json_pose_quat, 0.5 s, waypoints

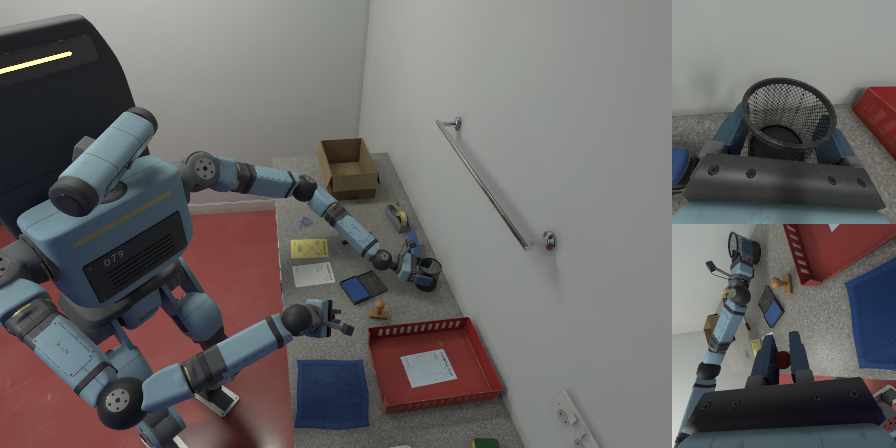R 637 226 224, 10 76 -64, 42 -62 -66, 16. L 731 689 68, 87 46 -18, 46 -89 0, 78. Camera 1023 -360 1179, -42 62 -66, 81 59 4
{"right": {"position": [0.637, 0.226, 0.224], "rotation": [0.400, -0.890, -0.175, -0.134], "gripper": 0.016}, "left": {"position": [0.731, 0.689, 0.068], "rotation": [0.154, -0.746, -0.182, -0.622], "gripper": 0.078}}

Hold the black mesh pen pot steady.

{"right": {"position": [0.637, 0.226, 0.225], "gripper": 0.000}, "left": {"position": [0.700, 0.629, 0.146], "rotation": [0.103, -0.758, -0.122, -0.633], "gripper": 0.075}}
